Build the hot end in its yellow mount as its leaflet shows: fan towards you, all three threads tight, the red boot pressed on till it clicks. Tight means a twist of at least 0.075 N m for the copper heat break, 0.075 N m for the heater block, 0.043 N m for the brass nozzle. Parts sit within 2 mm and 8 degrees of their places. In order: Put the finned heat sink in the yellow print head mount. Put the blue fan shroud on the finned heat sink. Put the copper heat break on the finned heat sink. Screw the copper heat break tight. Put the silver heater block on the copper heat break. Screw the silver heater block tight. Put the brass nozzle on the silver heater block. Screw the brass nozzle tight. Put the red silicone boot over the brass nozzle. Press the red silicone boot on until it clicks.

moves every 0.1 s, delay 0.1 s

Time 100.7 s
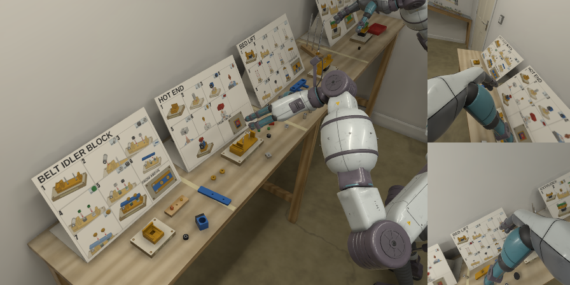C541 R638669640427561468464507593119t521486652i530630654m506630655e760706686 L541688510460562568576481562119t521513652i530370654m506370654e602708394

hold
R500498500e504496500 L500498500
R501492500e509486499 L500492500e497505507
R501485500e512476498 L501484499e495506512
R501478499e511470498 L501479499e495502514
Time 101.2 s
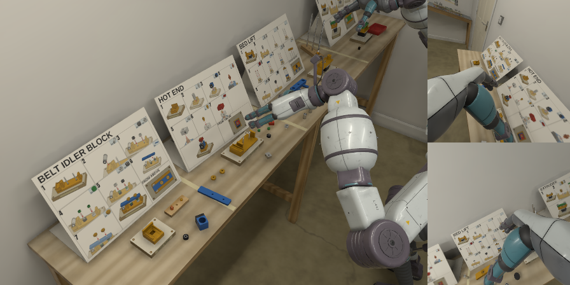C541 R638666640427561468464506593119t521486652i530630654m506630655e762701685 L541684510461562568576481562119t521513652i530370654m506370654e601709396

R501474499e506470499 L501474500e495496514
R501469500e500472500 L500469500500500501500e493494517
R500472500500500501500e498476500 L500472501e494493516
R499476500e498479500 L499477500e496492512
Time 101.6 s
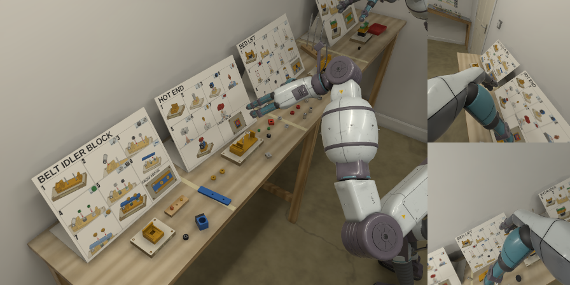C541 R638654640427560468464506593119t521486652i530630654m506630655e763690685 L542673509460562568576481562119t521513652i530370654m506370654e599707402

R499482500e501482499 L499482500e498490508
R500482500e499483499 L500482500e498491508
R501482500e499483499 L501482500e499491509
R500479500e499481499 L500479501e499490509
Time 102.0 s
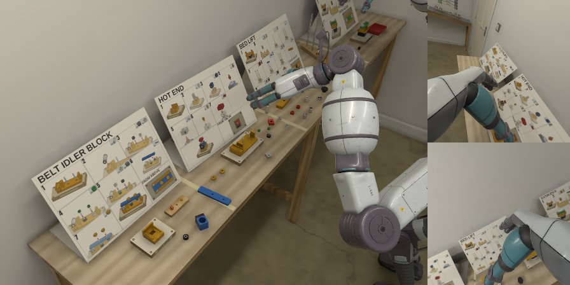C541 R638648640427560468464506593119t521486652i530630654m506630655e762685685 L541666509460562568576481562119t521513652i530370654m506370654e598704405

R500478500e499478499 L500478501e498488510
R500479500e500479499 L500479500e499488509
R500480500e500480499 L500481500e499490510
R500480500e500480499 L500480500e499490511
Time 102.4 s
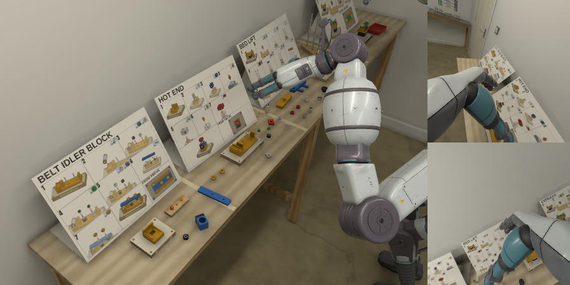C541 R638638640427560468464506593119t521486652i530630654m506630655e762675685 L542657510460562568576481562119t521513652i530370654m506370654e598699409

R499479500e499479499 L499480500e498491513
R499481500e500480499 L499482500e499494515
R499486501500500499500e505480498 L499486501e501497514
R499493501e508484498 L499494501500500499500e502503514
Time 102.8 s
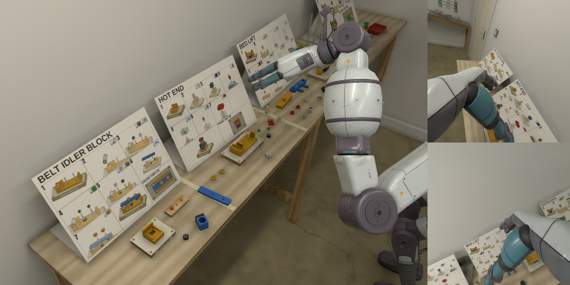C541 R638631640427560468464506593119t521486652i530630654m506630655e763667684 L541649510460562568576481562119t521513652i530370654m506370654e597696415

R500499501 Le501506511
L500502500
R500500500
hold
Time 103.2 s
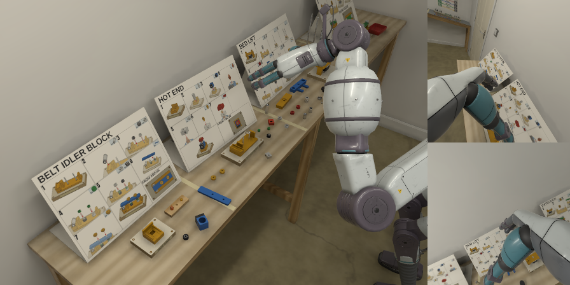C541 R638631640427561468464506593119t521486652i530630654m506630655e765665684 L541650510461562568576481562119t521513652i530370654m506370654e598698417

hold
hold
Ri499500500m500492500
Ri496500500m500468494
Ri493500499m501439471
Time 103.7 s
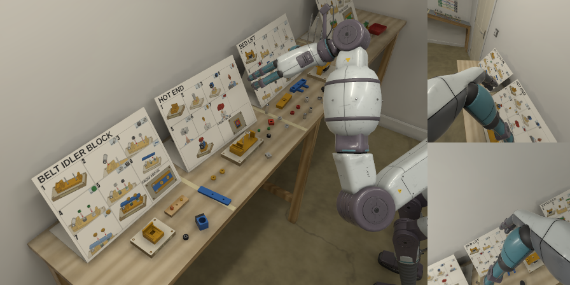C541 R638631640427561468464506593116t521486652i528629654m506616653e764665684 L541649510461562568576481562119t521513652i530370654m506370654e598698417

Ri493500499m502438446
Rm502464453
hold
Rm501497491
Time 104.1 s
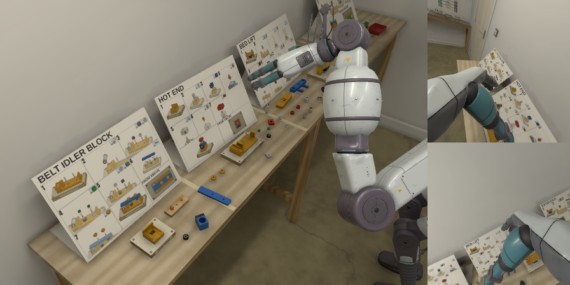C541 R638630640427561468464506593086t521486652i522629653m508556599e764665684 L541649510461562568576481562119t521513652i530370654m506370654e598698417

Rm501499494
hold
hold
hold
hold
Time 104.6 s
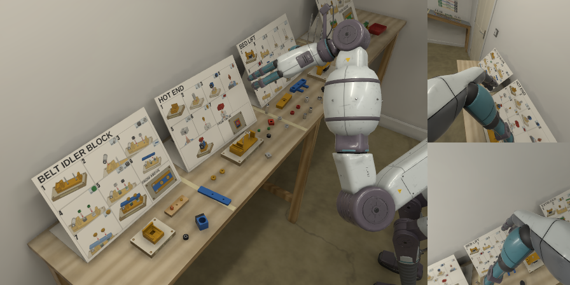C541 R638630640427561468464506593086t521486652i521629653m509555593e764665684 L541649510461562568576481562119t521513652i530370654m506370654e598698417

R499500499499500500500
R497501496497499501500
R494502492495498501500e497503501
R490503488492496502500e495503500
R487503484489495502500e493504501
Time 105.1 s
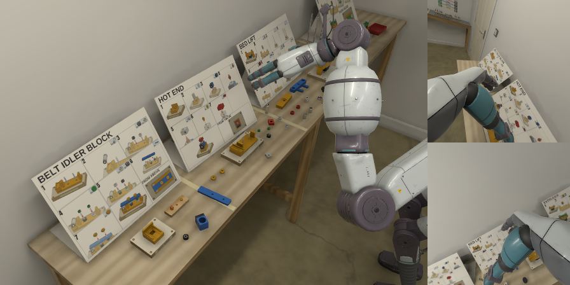C541 R636631637427557462461512591086t521486652i521629653m509555593e763666684 L541649510461562568576481562119t521513652i530370654m506370654e598698417

R485505481486495502500e492505501
R484504477483494502500e490505501
R482504473479493503500e490506500
R481503469476492503500e489507500
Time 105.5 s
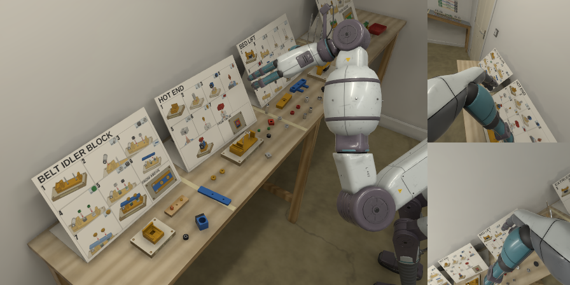C541 R629632627430544444453531583086t521486652i521629653m509555593e758668684 L541649510461562568576481562119t521513652i530370654m506370654e598698417

R480501467473492502500e488507501
R480499465470492501500e486508501
R479497464466492500500e483509500
R479494463463493499500e483510500
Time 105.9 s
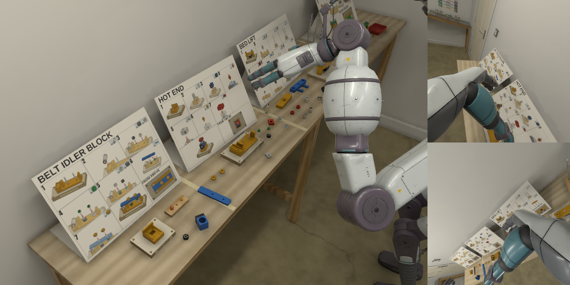C541 R621631612437516424445560559086t521486652i521629653m509555593e752671685 L541649510461562568576481562119t521513652i530370654m506370654e598698417

R480492465460493497500e481510499
R480490467457493495500e481511499
R478489471454493493500e480512499
R476487476452494490500e478511498
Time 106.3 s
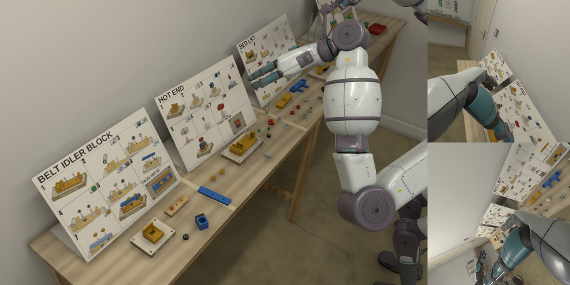C541 R613625598444474422447584510086t521486652i521629653m509555593e744676684 L541649510461562568576481562119t521513652i530370654m506370654e598698417

R474487481451494488500e477511498
R472488486450495486500e476511497
R469491492449495483500e474512496
R466493497448496481500e473511495
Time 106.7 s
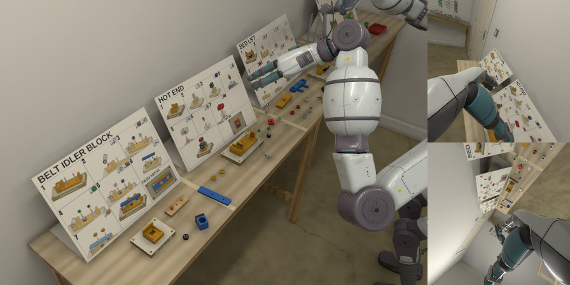C541 R603619593441442444462581456086t521486652i521629653m509555593e736679684 L541649510461562568576481562119t521513652i530370654m506370654e598698417

R462498501448496480500e472511495
R459502504449497480500e470510494
R455507507450497479500e467507493
R454511508451498479500e466506492
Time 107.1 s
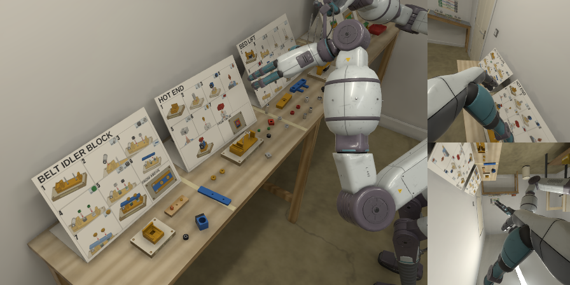C541 R585618596423437492485531406086t521486652i521629653m509555593e721683681 L541649510461562568576481562119t521513652i530370654m506370654e598698417

R454517508452499479500e466505491
R454523507453500480500e466503491
R456527505455501481500e465500490
R457532503457502481500e466498490
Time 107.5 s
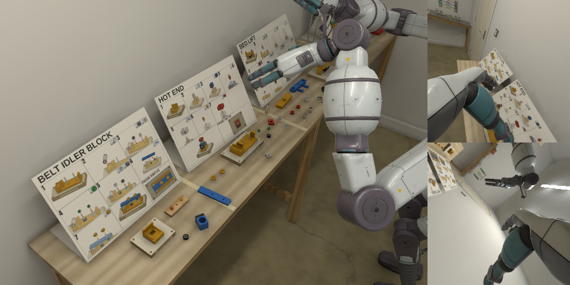C541 R568626600410462521487477403086t521486652i521629653m509555593e711685678 L541649510461562568576481562119t521513652i530370654m506370654e598698417

R460536501459504481500e466496489
R463540500461505482500e467495488
R467544498463506482500e468494488
R471545497466507483500e469493488
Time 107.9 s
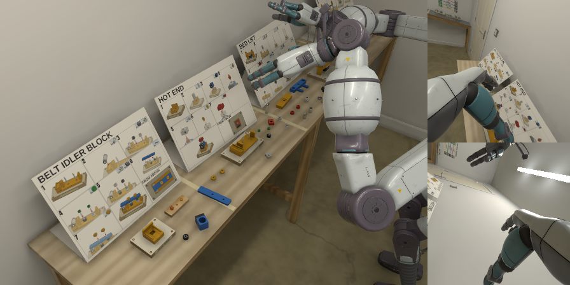C541 R550645602407507536469431435086t521486652i521629653m509555593e694684673 L541649510461562568576481562119t521513652i530370654m506370654e598698417

R475547496468509484500e470493488
R479546496471510486500e471493487
R484545496474511487500e473492487
R488543496477512488500e475492488
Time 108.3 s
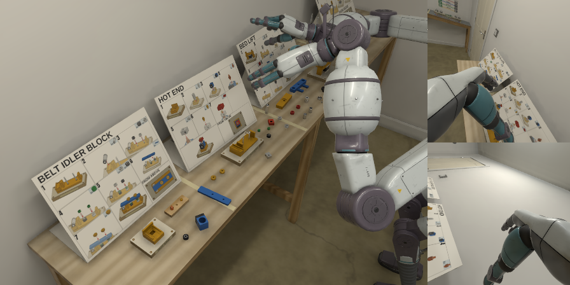C541 R542663600415537537451419467086t521486652i521629653m509555593e686682669 L541649510461562568576481562119t521513652i530370654m506370654e598698417

R492540496479512488500e476492487
R495538496482512490500e478492488
R498534497485512491500e480492488
R500532497487512492500e482493489
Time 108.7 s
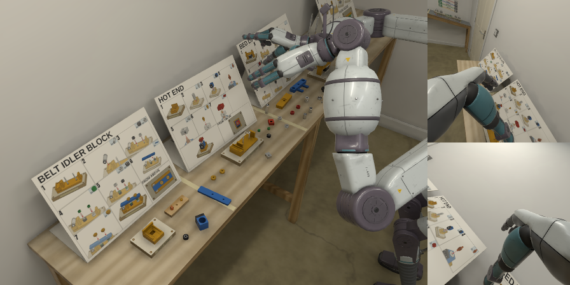C541 R539682599429560536436423502086t521486652i521629653m509555593e675679663 L541649510461562568576481562119t521513652i530370654m506370654e598698417

R501526499489511493500e484492490
R502523499491510494500e486492492
R502519500493509495500e488496492
R502515499494507496500e490496493
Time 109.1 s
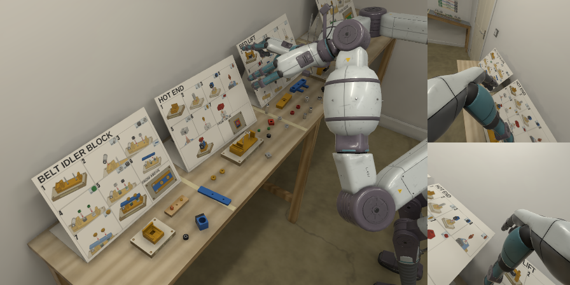C541 R540692598439571536432430521086t521486652i521629653m509555593e670677660 L541649510461562568576481562119t521513652i530370654m506370654e598698417

R502511499496506497500e492496495
R502508500498504498500e494496496
R501505500499503499500e496499497
R500501500e498499499
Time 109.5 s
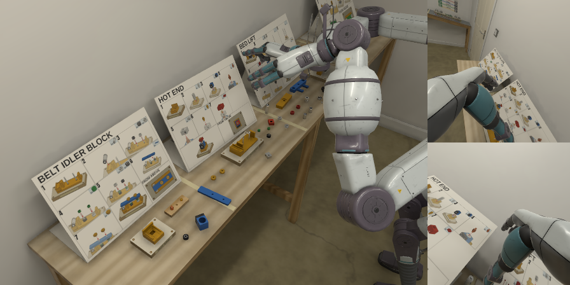C541 R541696598443574536431433528086t521486652i521629653m509555593e667676658 L541649510461562568576481562119t521513652i530370654m506370654e598698417

hold
hold
hold
hold
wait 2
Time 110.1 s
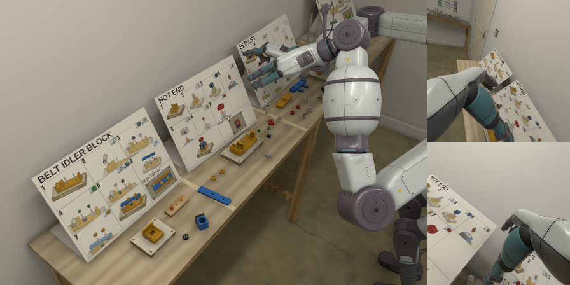C541 R541696598443574537431433528086t521486652i521629653m509555593e667676658 L541649510461562568576481562119t521513652i530370654m506370654e598698417

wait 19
R499502500499500500500t500501500i500495501
R498503501t500504501i500489502
R497504502t500507501i500487501
R496504503t500509501i500488501
R496505502t500510500i500490500
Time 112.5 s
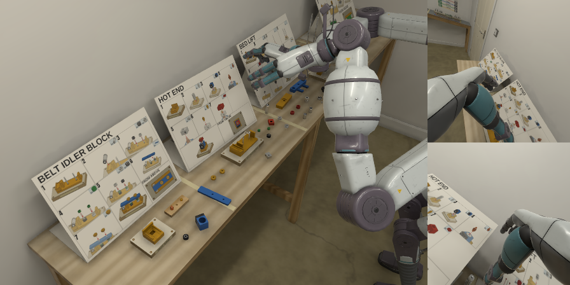C541 R540697599443574536431433529070t522494653i521614654m509555593e667677658 L541649510461562568576481562119t521513652i530370654m506370654e598698417

R495505502t500510500i500490500
R495505503t500510500i500490500
R494506504t500510500i500489500
R494507504t500511500i500489500
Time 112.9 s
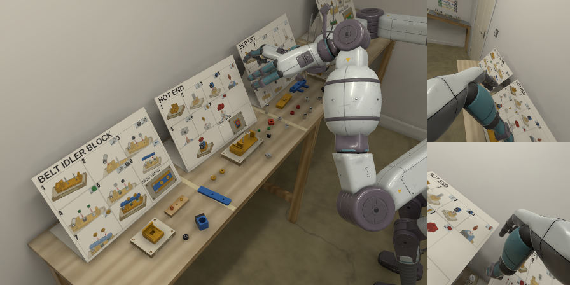C541 R538700600443574536431433529051t522507653i521601655m509555593e667678657 L541649510461562568576481562119t521513652i530370654m506370654e598698417

R494507503t499511500i500489500
R494507503t500511500i500495500e499499499
R494507504t500511500i501495500
R494507504t500504500i500499500
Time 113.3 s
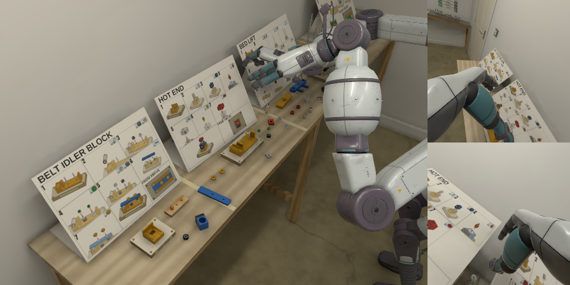C541 R535702601443574536431433529032t521521653i522592655m509555593e666678657 L541649510461562568576481562119t521513652i530370654m506370654e598698417

R494508504t500504499i501492499m500500498
R493507504t500499500i500499500m499500500
R494507504t500503500
R494507503t500503500i500498500
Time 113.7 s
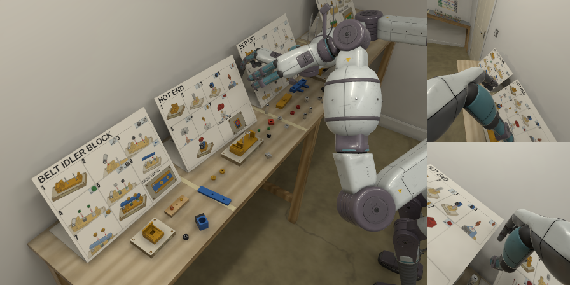C541 R533705603443574536431433529028t521523653i522588654m508555593e666680656 L541649510461562568576481562119t521513652i530370654m506370654e598698417

R495506503t501512498i501488498m500500497
R495506504t500502500i500501500m501500500
R495505503i499505501
R495505503m500500502
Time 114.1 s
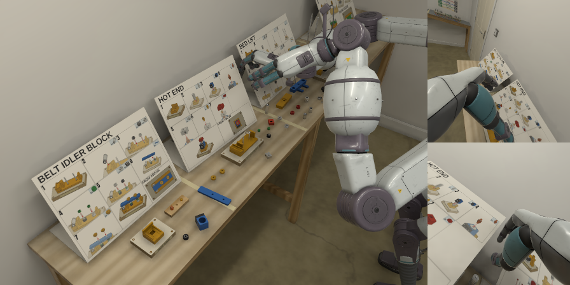C541 R531708604443574536431433529022t522528653i522587654m509554592e666681655 L541649510461562568576481562119t521513652i530370654m506370654e598698417

R496504502
R497504502
R497503501
R497502499
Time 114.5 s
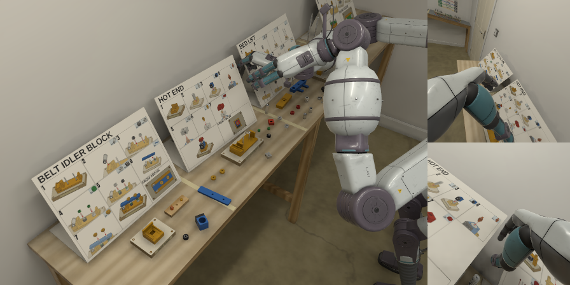C541 R529709605443574536431433529024t521527653i522589655m508554593e666682655 L541649510461562568576481562119t521513652i530370654m506370654e598698417

R497501497e496496498
R497500495e495496497
R496499495
R496500494
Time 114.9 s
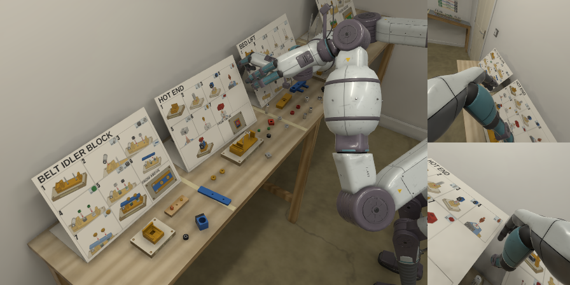C541 R528710603443574536431433529024t521527653i522589655m508554593e664681654 L541649510461562568576481562119t521513652i530370654m506370654e598698417

R495500494
R494500493
R493499491
R493500490
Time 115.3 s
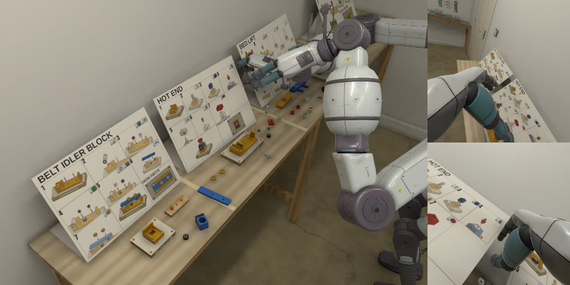C541 R526710601443574536431433529024t521527653i522589655m508554593e661682651 L541649510461562568576481562119t521513652i530370654m506370654e598698417

R494500491
R494500492
R494499492e492497493
R494500492
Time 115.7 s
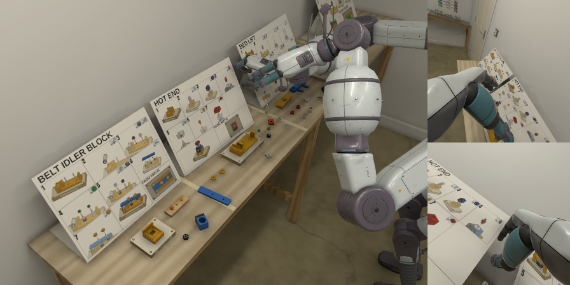C541 R523710597443574536431433529024t521527653i522589655m508554593e658682648 L541649510461562568576481562119t521513652i530370654m506370654e598698417

R494500493
R496500494
R497500495
R498500497
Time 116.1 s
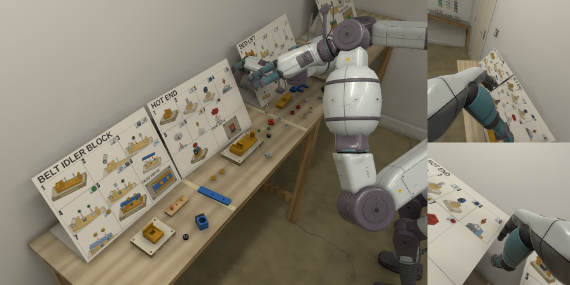C541 R521710595443574536431433529024t521527653i522589655m508554593e656682646 L541649510461562568576481562119t521513652i530370654m506370654e598698417

hold
R499500499
hold
Ri500501499
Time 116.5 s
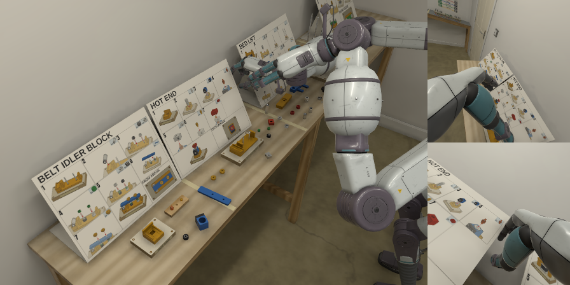C541 R521710594443574536431433529025t521527653i522589655m508554593e656682646 L541649510461562568576481562119t521513652i530370654m506370654e598698417

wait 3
Ri500500501
hold
hold
R501501502t500499500i500501500
R503502505500500499500
R504503508500500496500
R504504510500500493500
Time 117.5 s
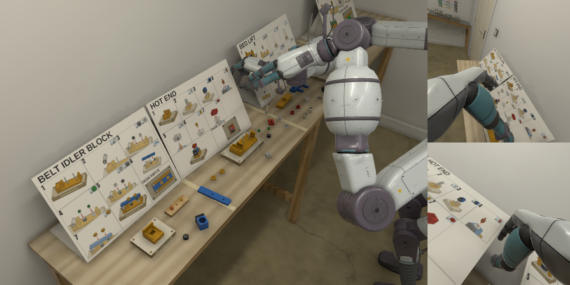C541 R522710595444575536431434529026t521526653i522590655m508554593e657682647 L541649510461562568576481562119t521513652i530370654m506370654e598698417

R503505512500499489500e502487506
R503506513500499486500e500484505
R502506514500500484500e498483503
R501509513499500483500e496486500
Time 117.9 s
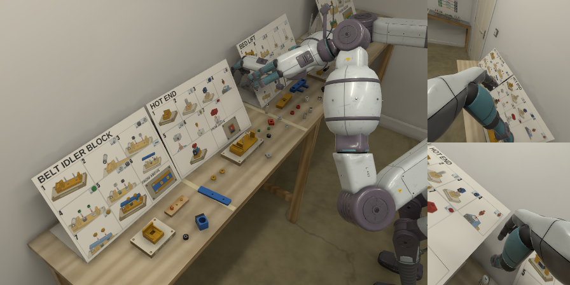C541 R524713600456582536421446528026t521526653i522591655m508554593e657677649 L541649510461562568576481562119t521513652i530370654m506370654e598698417

R500510514499500482500e494485498
R499511514499499482500
R498511513500499482500
R497512512499500483500
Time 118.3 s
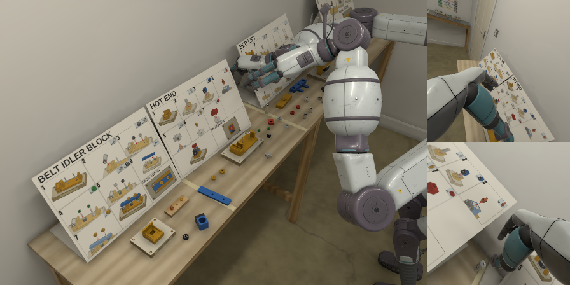C541 R524718606477591535410466528026t521526653i522591655m508554593e655672647 L541649510461562568576481562119t521513652i530370654m506370654e598698417

R495511510499500484500
R495512510500500484500
R495511508500499486500
R495511507500500488500
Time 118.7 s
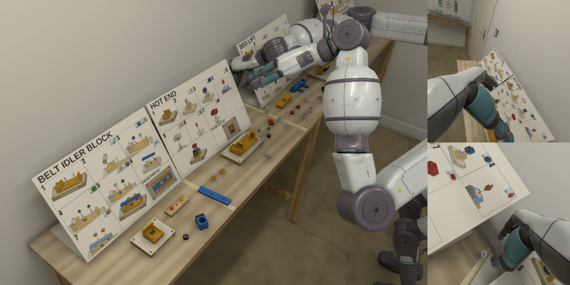C541 R524723610498594535405488528026t521526653i522591655m508554593e649670642 L541649510461562568576481562119t521513652i530370654m506370654e598698417

R496508505500500491500e490495488
R497506504500500493500e492495490
R498503502
hold
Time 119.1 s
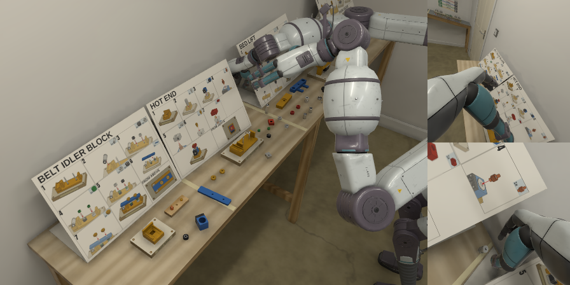C541 R523726612509593534404499527026t521526653i522591655m508554593e646668638 L541649510461562568576481562119t521513652i530370654m506370654e598698417

R500500500500500500500
R500500501
hold
hold
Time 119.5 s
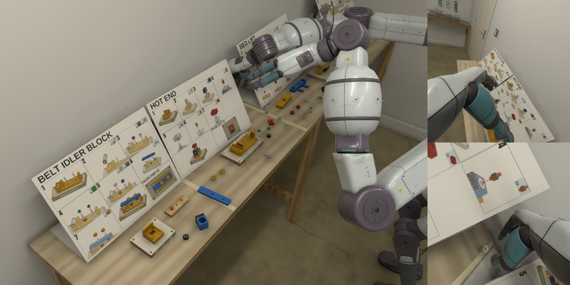C541 R523726612510593534404500527026t521526653i522591655m508554593e646669637 L541649510461562568576481562119t521513652i530370654m506370654e598698417

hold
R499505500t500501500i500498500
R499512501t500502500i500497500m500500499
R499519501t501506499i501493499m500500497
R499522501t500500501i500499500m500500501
